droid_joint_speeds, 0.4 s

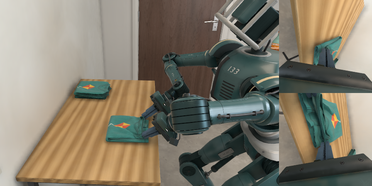R joints 71 39 -98 134 12 -83 8, 432 -70 795, 78 18 -60, 61 -1 79, 4. L joints 102 29 -130 136 -164 75 36, 427 75 797, 78 -20 -60, 61 -1 79, 2. Torso joints 260. Base. Camera 434 819 1373, 2 -89 -46, -100 -3 1

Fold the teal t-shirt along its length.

[0.00, 0.00, 0.00, 0.00, 0.00, 0.00, 0.00, 0.95, 0.02, -0.01, -0.02, 0.00, 0.00, -0.01, 0.02, 1.00, -0.001, 0.000, 0.000, 0.000]
